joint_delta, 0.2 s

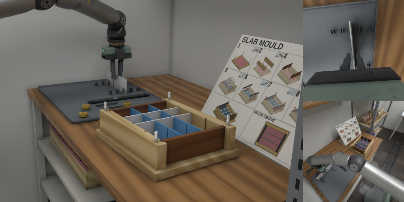R joints -2 71 33 47 -33 69 -63, 726 174 58, -1 0 -100, 100 0 -1, 18. Torso joints 584. Base. Camera 123 -1202 400, 47 84 -29, 88 -48 2

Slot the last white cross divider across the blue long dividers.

R500501500499500499500500 B500500500
